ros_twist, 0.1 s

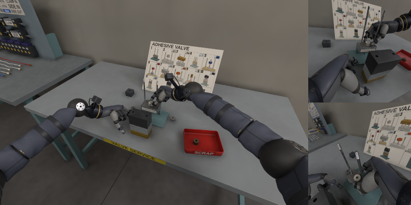R 653 184 100, -22 67 -71, 95 31 0, 14, tips 16 24 124, 16 62 125, 6 45 63, -10 42 56, -22 42 50. L 546 264 38, -9 -70 -70, -99 12 0, 59, tips 15 4 125, 15 -98 126, 6 -43 74, -10 -40 66, -22 -39 60. Base. Head 16 39. Camera 133 24 536, 75 22 -63, 28 -96 0

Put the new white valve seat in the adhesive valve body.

right_twist: {linear: {x: -0.003, y: -0.079, z: 0.001}, angular: {x: 0.00, y: 0.00, z: 0.00}}
right_gripper: {position: 0.027}
right_thumb: {thumb_x: -0.006, thumb_y: -0.063, thumb_z: -0.001}
right_index: {index_x: -0.004, index_y: 0.081, index_z: -0.001}
right_middle: {middle_x: 0.001, middle_y: 0.010, middle_z: 0.027}
right_ring: {ring_x: 0.006, ring_y: -0.016, ring_z: 0.016}
right_little: {little_x: -0.001, little_y: -0.011, little_z: 0.027}
left_twist: {linear: {x: 0.000, y: 0.000, z: 0.000}, angular: {x: 0.00, y: 0.00, z: 0.00}}
left_gripper: {position: 0.059}
left_thumb: {thumb_x: 0.000, thumb_y: 0.000, thumb_z: 0.000}
left_index: {index_x: 0.000, index_y: 0.000, index_z: 0.000}
left_middle: {middle_x: 0.000, middle_y: 0.000, middle_z: 0.000}
left_ring: {ring_x: 0.000, ring_y: 0.000, ring_z: 0.000}
left_little: {little_x: 0.000, little_y: 0.000, little_z: 0.000}
cmd_vel: {linear: {x: 0.000, y: 0.000}, angular: {z: 0.00}}
head: {pan: 0.00, tilt: 0.00}
